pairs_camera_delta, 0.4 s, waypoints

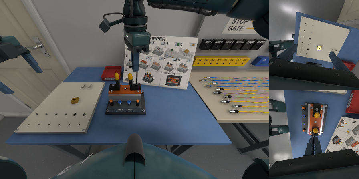R 2 -86 344, 1 73 68, -30 -65 70, 4. L -385 -38 313, 0 73 69, -1 -69 73, 110. Base. Head 0 43. Camera 1245, 0 -73 -68

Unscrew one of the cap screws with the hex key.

R: position x=+5 y=+7 z=+0 rotation rx=-0.4 ry=-40.0 rz=-37.7 grip=-4 | L: position x=+0 y=+0 z=+1 rotation rx=-0.2 ry=-0.3 rz=-0.6 | base forward=+0 left=+0 turn_left=+0.0
